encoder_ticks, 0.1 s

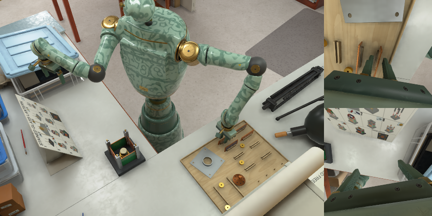R joints 80 -23 63 109 33 152 35, 408 -398 1122, 0 0 -100, 0 -100 0, 110. L joints 56 102 -117 114 -127 34 -9, 134 517 825, 0 -1 -100, -44 -90 1, 26. Torso joints 396. Base. Camera 1028 661 2142, -54 -33 -77, -50 87 -2
2960,1782,2763,3290,2424,3773,2452,110,2688,3214,718,3342,604,2429,1946,26,396,0,0,2048

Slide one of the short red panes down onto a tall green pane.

2960,1782,2763,3290,2424,3773,2452,110,2688,3214,716,3343,600,2428,1951,0,396,0,0,2048
